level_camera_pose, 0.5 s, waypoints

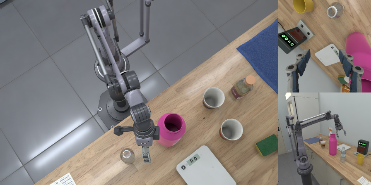R 22 1136 119, 11 93 -34, 11 33 94, 70. Camera 2341, -1 96 28, 100 1 0
R505784280511593466511533594070

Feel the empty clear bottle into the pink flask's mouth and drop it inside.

R493792288514571431431557545070
